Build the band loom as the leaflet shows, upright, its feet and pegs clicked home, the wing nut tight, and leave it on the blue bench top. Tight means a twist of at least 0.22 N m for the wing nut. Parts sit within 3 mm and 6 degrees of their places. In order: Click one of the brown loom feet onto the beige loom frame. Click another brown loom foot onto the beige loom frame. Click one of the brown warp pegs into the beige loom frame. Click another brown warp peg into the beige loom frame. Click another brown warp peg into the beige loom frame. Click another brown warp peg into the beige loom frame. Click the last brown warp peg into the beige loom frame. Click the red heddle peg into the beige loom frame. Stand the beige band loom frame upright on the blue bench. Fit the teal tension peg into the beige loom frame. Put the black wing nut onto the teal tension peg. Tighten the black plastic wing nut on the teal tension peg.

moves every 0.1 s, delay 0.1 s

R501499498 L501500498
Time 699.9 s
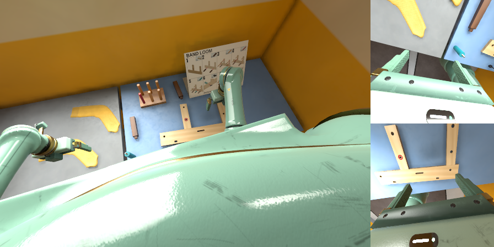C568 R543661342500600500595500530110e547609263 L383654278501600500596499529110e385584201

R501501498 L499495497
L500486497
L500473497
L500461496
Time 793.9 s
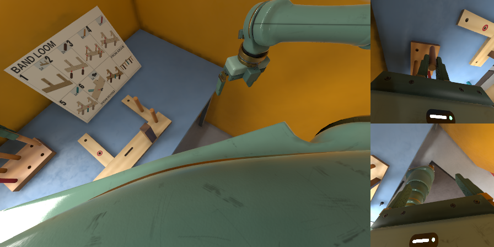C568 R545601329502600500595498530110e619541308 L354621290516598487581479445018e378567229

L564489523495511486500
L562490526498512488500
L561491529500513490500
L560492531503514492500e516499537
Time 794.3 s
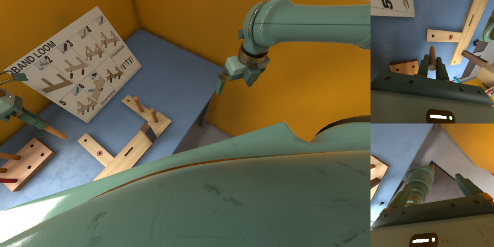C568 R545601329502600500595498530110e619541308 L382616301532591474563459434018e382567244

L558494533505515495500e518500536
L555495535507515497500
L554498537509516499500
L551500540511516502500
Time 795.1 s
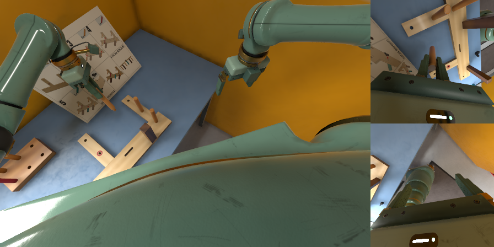C568 R544601329502600500595498530110e619541308 L424616333518597483525479406018e407571272

L517511528512509511500e526509510
L510511519509506509500e518508505
L506511511507504507500
L504512506504502505500
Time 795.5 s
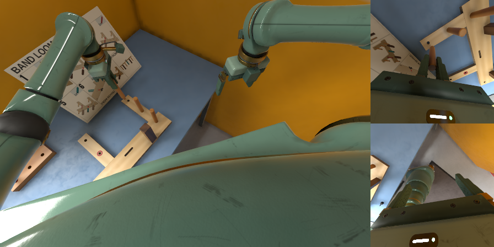C568 R544602329501600500595498530110e618541308 L430620344504600496516495401018e415574276

L502513502502501502500
L502513500
L501511498
L501508498
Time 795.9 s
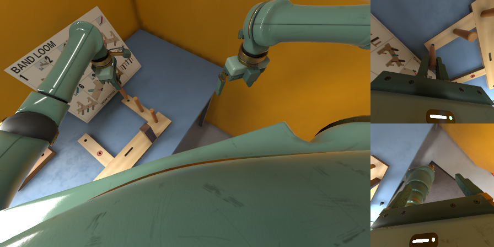C568 R544601329501600500595498530110e619541308 L431626347500600499514499401018e418577275

L501505498
hold
hold
L501500498
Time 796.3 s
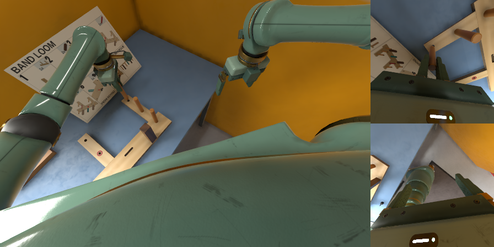C568 R544601329501600500595498530110e619541308 L431628347500600500514500401018e418577275

hold
hold
L502500498
hold
hold
hold
L502499497
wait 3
L502499497
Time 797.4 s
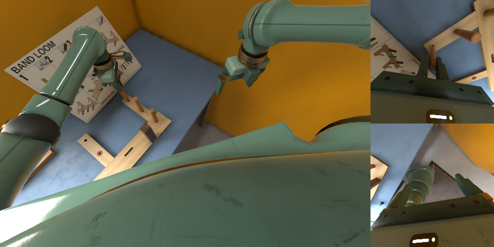C568 R544601329501600500595498530110e619541308 L431628346500600500514500401018e418577275

L503498496
hold
L502500497
L502503498
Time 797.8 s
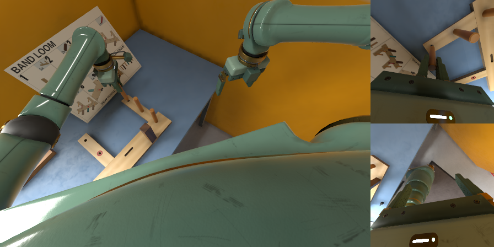C568 R544601329501600500595498530110e619541308 L431628346500600500514500401018e418577275

L502504498
L502505498501500500500
L502505498
hold
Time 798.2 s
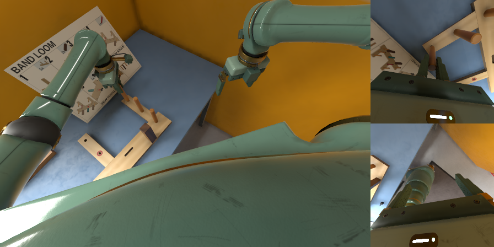C568 R544601329501600500595498530110e618541308 L431630346500600501514501401018e418578274

hold
hold
L502501498
L502503498
L502505498
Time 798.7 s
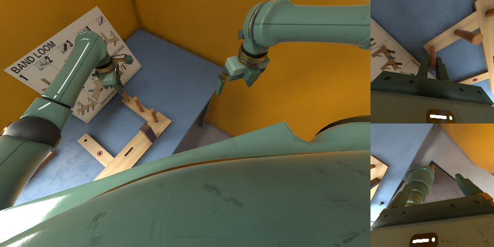C568 R544601329501600500595498530110e619541308 L431630346500600501514501401018e418579274

L502506498
L502507498
L502507498
L502508497
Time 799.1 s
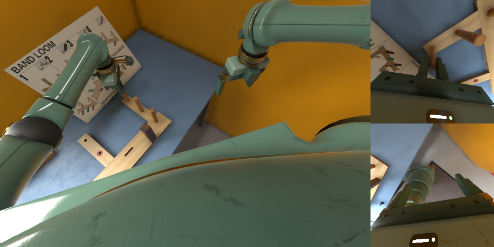C568 R544601329501600500595498530110e618541308 L431632346500600501514501401018e419579274

L501510497
L501511497
L501511498
R502501500 L501500498500500500500
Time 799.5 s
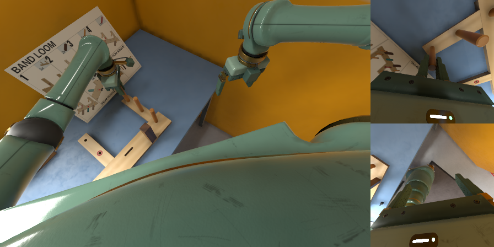C568 R544601330501600501595498530110e618541309 L431633346500600501514501401018e419579274

hold
hold
L502500498
R502502499
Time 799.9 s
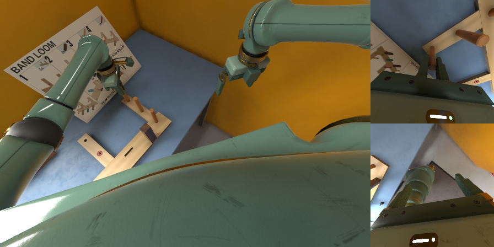C568 R545601329501600500595498530110e619541308 L431633346500600501514501401018e419579274

hold
L502500498499500500500
hold
hold
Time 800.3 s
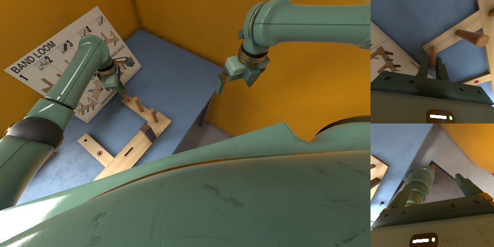C568 R544601329501600500595498530110e619541308 L431633346500600501514501401018e419579274

hold
L502498497
L502497497
hold
hold
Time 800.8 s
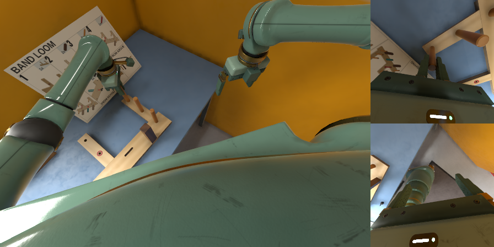C568 R544601329501600500595498530110e619541308 L431633346500600501514501401018e419579273

L501498498
hold
hold
hold
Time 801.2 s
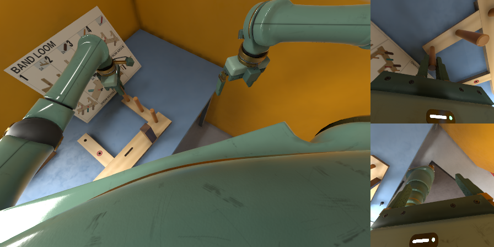C568 R544601329501600500595498530110e619541308 L431633346500600501514501401018e419579274

L502499498
L502500498499500500522
hold
hold
L501500498
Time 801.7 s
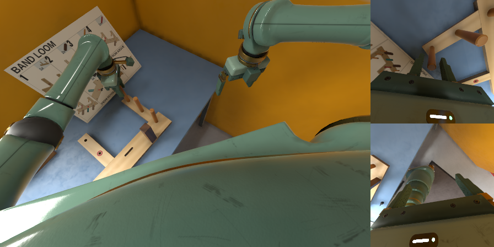C568 R544601329501600500595498530110e619541308 L431633346500600500514500401040e419579274

hold
hold
L502500498
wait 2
L502489498
L500479497501500501500
L488474490501501503500
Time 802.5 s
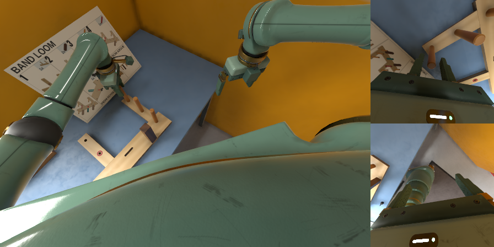C568 R544601329501600500595499530110e618541308 L431629346499600501514501401040e417578274

L475475481499501505500
L460481471498501506500
L451489465497502507500
L447493461497502508500
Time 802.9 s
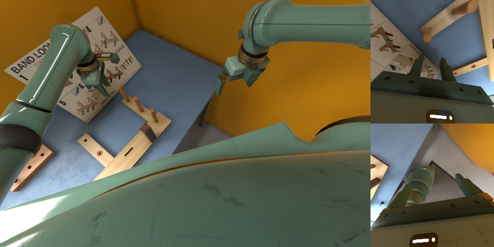C568 R544601329501600500595499530110e619541308 L415621335491600500511501401040e404577266

L447494460497501508500
L448495459497500508500
L448495459498499507500
L448495459498499507500e474494459
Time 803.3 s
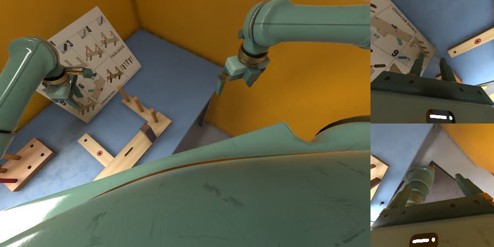C568 R544601329501600500595499530110e619541308 L393619319481598497511499401040e390574250

L449495458498499507500e478494459
L450496458498498507500
L450496459498497507500
L449496460499496507500
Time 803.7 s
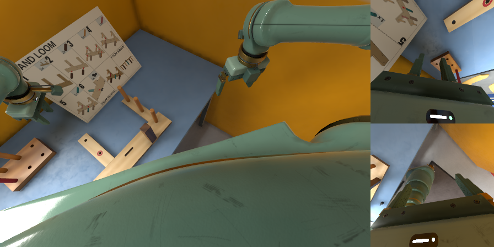C568 R544602329501600500595499530110e619541308 L373618304472596495513499401040e382572237

L450496460499495506500
L450495460499494506500
L451495461500493506500
L456495465500493506500
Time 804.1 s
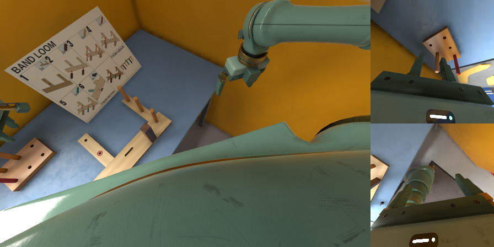C568 R544602329501600500595499530110e619541308 L351617288465593491521499402040e376564220

L463496470500493505500
L472500478500494504500
L480505485500496503500
L489507492
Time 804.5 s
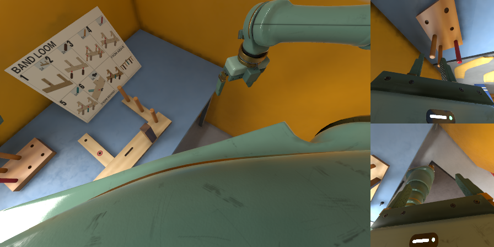C568 R544602329501600500595499530110e619541308 L335617277460591488530501404040e373556211

L496508496
L500505498
hold
L502500499
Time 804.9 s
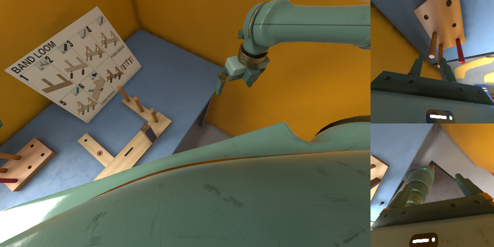C568 R544602329501600500595498530110e619541308 L332620275460591488530501405040e373557210

hold
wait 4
L503499500
hold
hold
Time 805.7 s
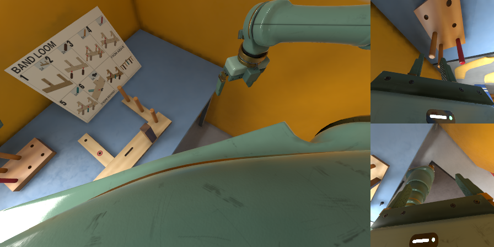C568 R544602329501600500595498530110e619541308 L332620276460591488530501405040e373557211

hold
L499505498
L496513497499500500500
L494518496
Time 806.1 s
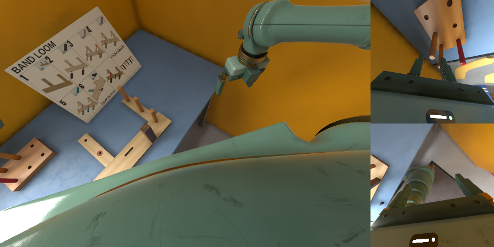C568 R544602329501600500595498530110e618541308 L331622276460591488530500405040e373558211

L494519496
L495515496
L497510497
L500505498
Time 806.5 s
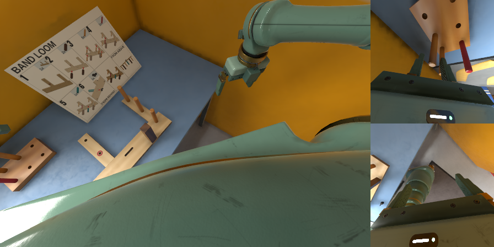C568 R544602329501600500595498530110e619541308 L328630274460591487530499405040e375562213

hold
hold
L503498498500499500493
hold
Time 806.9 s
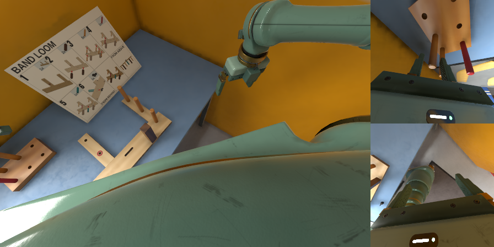C568 R544602329501600500595498530110e619541308 L328631274460591486530499405033e375562213

hold
hold
L502499499501500501467
hold
L502499499500500500500
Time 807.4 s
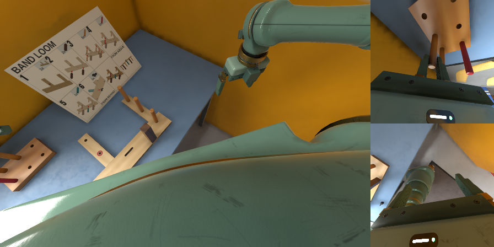C568 R544602329501600500595498530110e619541308 L328630274460591487531500405018e375562212

hold
hold
hold
L502489498
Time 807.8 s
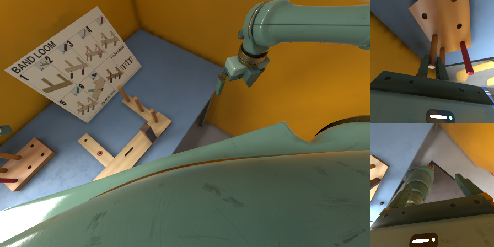C568 R544602329501600500595498530110e619541308 L328630274460591487531499405018e375562213

L503479498501499500500
L508475494504496501500
L515478488507491502500
L529484479510484501500
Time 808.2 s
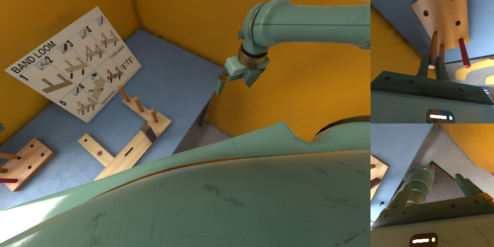C568 R544602329501600500595498530110e619541308 L330623273459591488534503406018e373555207

L543490472511479499500
L554494468508476497500
L559495468505474495500
L562497468502473493500
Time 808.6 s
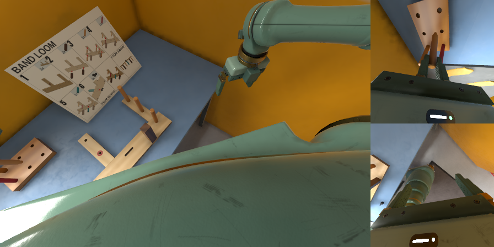C568 R544602329501600500595498530110e619541308 L348619262464593489561514422018e371535200

L563497469499473493500
L564498469496473493500
L565498470495472494500
L565499470494471495500
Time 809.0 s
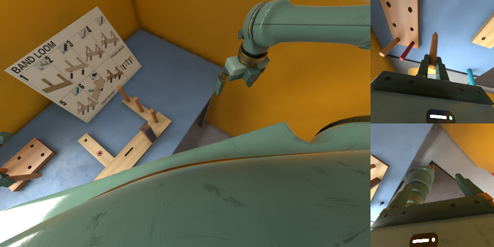C568 R544602329502600500595498530110e619541308 L373618249479595476587507451018e372530199

L563500471493470496500
L555500475493471497500
L546500479493474498500
L535501485495479499500
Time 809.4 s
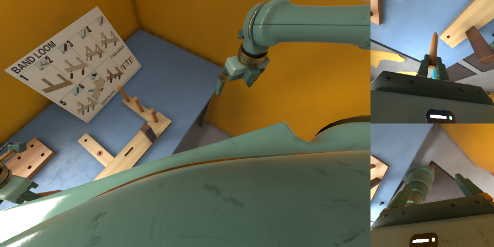C568 R544602329501600500595498530110e618541308 L396617237496593463599500490017e372534199

L526503489496483500500
L517507493497488500500
L512510496498493500500
L507512498
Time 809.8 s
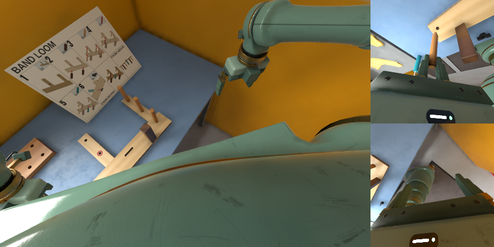C568 R544602329501600500595498530110e618541308 L405619233505591458599500512017e372538199

L505513499500499500500
L503512499
L503509500
L503506501
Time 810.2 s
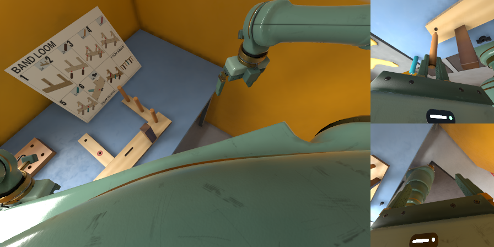C568 R544602329501600500595498530110e619541308 L405623232506591458599500514017e372542199

hold
L502502500
hold
hold
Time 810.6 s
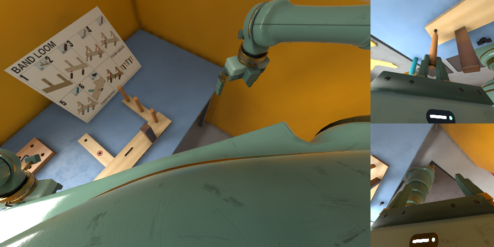C568 R544602329501600500595498530110e619541308 L405624233506591458599500513017e372542199

hold
hold
hold
L504501500
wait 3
L503505501499499500500
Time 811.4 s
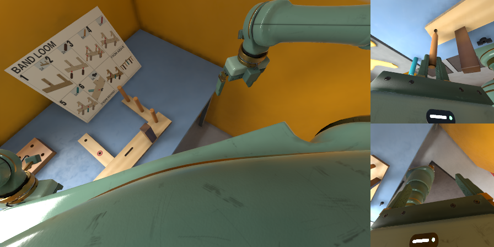C568 R544602329501600500595498530110e619541308 L406625233506591458599500513017e372543199

L503508502
L503508502
L502506501500500501500
L502506500
